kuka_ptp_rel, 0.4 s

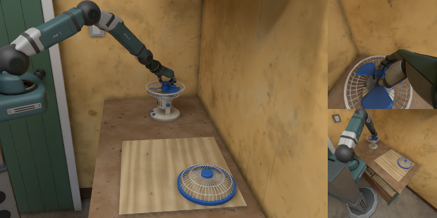R joints -7 59 76 0 55, 793 131 203, 24 53 -81, 83 -55 -11, 28, tips 13 26 124, 24 69 125, 6 69 124. Torso joints 778. Base. Camera -33 -1189 777, 47 77 -43, 85 -52 1

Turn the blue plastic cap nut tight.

PTP_REL {A1 -0.69, A2 3.92, A3 -14.31, A4 19.74, A5 -29.36}
GRIP(27.9)
